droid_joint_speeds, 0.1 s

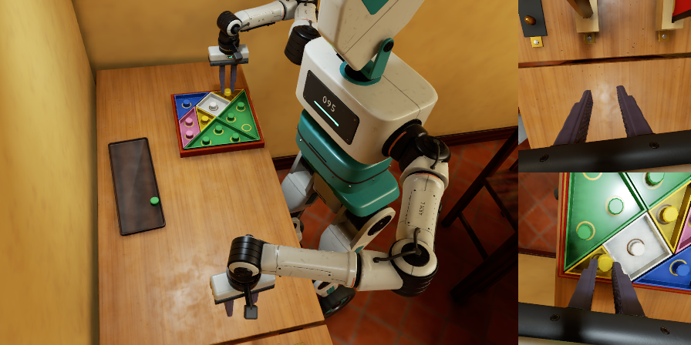R joints 105 133 -106 137 -100 94 114, 161 -472 75, 0 1 -100, 95 -32 0, 23. L joints 97 40 -100 81 -84 86 -64, 540 250 118, 0 0 -100, 97 -24 0, 40. Torso joints 366. Base. Camera 763 540 1096, -38 -49 -79, -84 53 8

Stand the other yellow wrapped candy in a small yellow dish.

[-0.07, 0.17, -0.09, -0.04, -0.11, -0.14, -0.19, 1.00, 0.00, 0.01, 0.00, 0.02, 0.00, 0.00, 0.00, 0.69, 0.000, 0.000, 0.000, 0.00]
